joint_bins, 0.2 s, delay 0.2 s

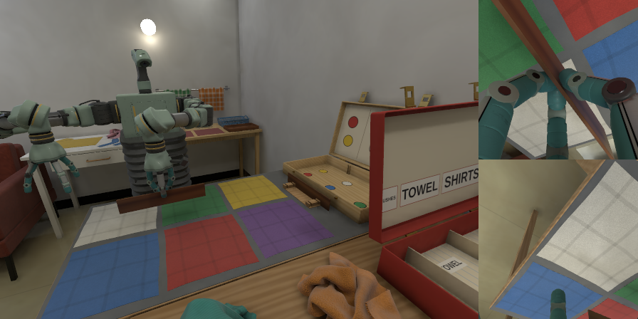R joints 89 68 -78 118 -129 124 97, 406 -357 166, 0 0 -100, 0 100 0, 142, tips 0 -82 147, 71 41 147, -71 41 147. L joints 89 -1 -84 54 -133 116 11, 592 -34 134, 0 0 -100, 100 -9 0, 0, tips 0 9 146, 4 -5 146, -6 -5 145. Torso joints 290. Base. Camera 1303 -81 484, -85 40 -34, 44 90 -3

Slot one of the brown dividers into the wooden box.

128 128 128 128 128 128 128 255 128 128 128 128 128 128 128 128 128 128 128 128 128 128 128 128 42 128 128 128 128 128 128 128 128 128 128 128 128 128
